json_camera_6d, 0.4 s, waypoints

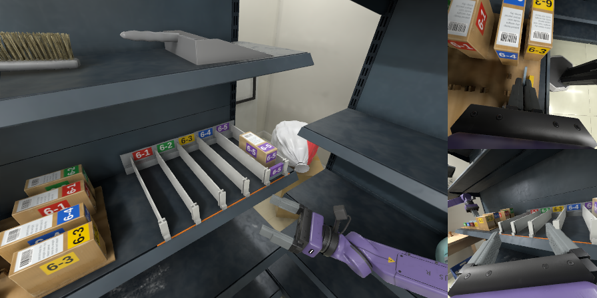R 119 168 520, -90 -35 25, 41 -52 75, 94. L -498 236 369, 47 54 70, 50 49 -71, 7. Base. Head 0 34. Camera 1400, 0 -82 -57
{"right": {"position": [0.119, 0.168, 0.520], "rotation": [0.136, -0.777, -0.614, 0.410, -0.520, 0.749], "gripper": 0.094}, "left": {"position": [-0.498, 0.236, 0.369], "rotation": [0.733, -0.679, 0.038, 0.495, 0.494, -0.715], "gripper": 0.007}, "base": [0.000, 0.000, 0.000], "head": [0.001, 0.602]}

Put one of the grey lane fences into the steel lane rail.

{"right": {"position": [0.119, 0.167, 0.520], "rotation": [0.136, -0.777, -0.615, 0.410, -0.520, 0.749], "gripper": 0.094}, "left": {"position": [-0.428, 0.232, 0.301], "rotation": [0.711, -0.694, -0.115, 0.386, 0.522, -0.761], "gripper": 0.000}, "base": [0.000, 0.000, 0.000], "head": [0.000, 0.601]}
